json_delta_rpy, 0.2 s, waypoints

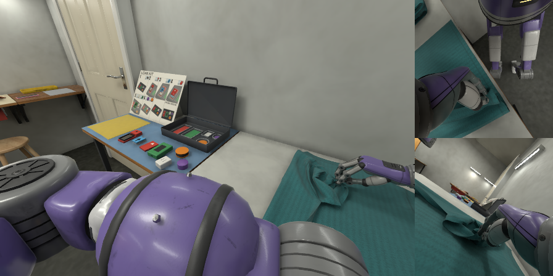R 428 -546 35, 47 33 -82, 67 47 57, 0, tips 13 52 120, 24 52 125, 4 54 124, -13 50 122. L 238 -91 27, 46 33 -82, 67 47 57, 0, tips 16 -44 122, 20 -59 125, 5 -57 125, -12 -53 122. Base. Head -19 29. Camera 207 -29 399, 83 -28 -49, -32 -95 0

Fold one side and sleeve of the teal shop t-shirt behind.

{"right": {"position": {"x": 0.0, "y": 0.1, "z": 0.1}, "grip": 0.18, "thumb": {"thumb_x": 2.0, "thumb_y": -24.0, "thumb_z": 5.0}, "index": {"index_x": -2.0, "index_y": 16.0, "index_z": 1.0}, "middle": {"middle_x": 0.0, "middle_y": 14.0, "middle_z": 1.0}, "ring": {"ring_x": 0.0, "ring_y": 22.0, "ring_z": 2.0}}, "left": {"position": {"x": 0.1, "y": 0.1, "z": -0.1}, "grip": 0.20, "thumb": {"thumb_x": -1.0, "thumb_y": 18.0, "thumb_z": 2.0}, "index": {"index_x": 1.0, "index_y": -9.0, "index_z": 0.0}, "middle": {"middle_x": -1.0, "middle_y": -12.0, "middle_z": 1.0}, "ring": {"ring_x": 0.0, "ring_y": -15.0, "ring_z": 0.0}}}
